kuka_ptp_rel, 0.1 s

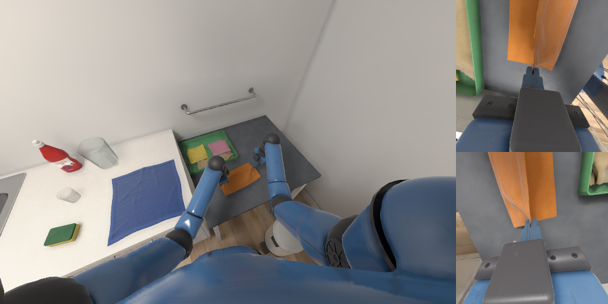R joints 11 22 80 13 -103 -117, 564 -261 863, 2 23 -97, 95 31 9, 2. L joints -32 17 88 0 -96 -40, 495 -49 863, 13 -9 -99, -95 -30 -9, 2. Torso joints 711. Base. Head -10 52. Camera 104 -13 1630, 60 -11 -79, -17 -98 0

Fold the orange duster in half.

R: PTP_REL {A1 -0.45, A2 1.30, A3 -2.69, A4 -0.42, A5 0.53, A6 0.29}
R: GRIP(3.1)
L: PTP_REL {A1 0.77, A2 0.62, A3 -1.60, A4 0.78, A5 0.54, A6 -0.63}
L: GRIP(3.3)
